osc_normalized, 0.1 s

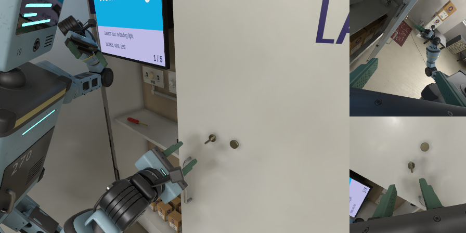R 595 -109 1078, 51 86 -1, 64 -38 -67, 45. L 245 262 1248, 59 -64 -50, -47 -77 44, 110. Camera 630 -667 1425, -9 91 -40, 100 8 -4

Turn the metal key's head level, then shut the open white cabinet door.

[0.053, 0.055, -0.013, 0.006, 0.010, -0.018, 0.19, 0.000, 0.000, 0.000, 0.000, 0.000, 0.000, -1.00]
